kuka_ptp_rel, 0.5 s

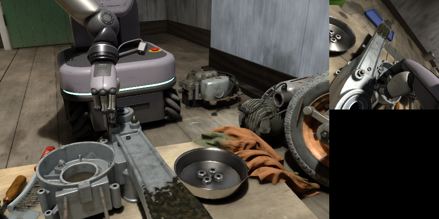R joints 110 25 37 104 51 51 -63, 534 -100 216, 0 0 -100, 96 -29 0, 3, tips 13 28 104, 13 50 105, 5 37 55, -8 34 50. Torso joints 157. Camera 1096 -178 465, -87 30 -39, 34 94 -4

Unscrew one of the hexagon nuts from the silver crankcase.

PTP_REL {A1 3.53, A2 -4.45, A3 -15.48, A4 -15.15, A5 -15.42, A6 -56.70, A7 -29.20}
GRIP(0.0)
SET_index({index_x 0.0, index_y -1.3, index_z 0.4})
SET_ring({ring_x 0.0, ring_y 1.9, ring_z -1.9})
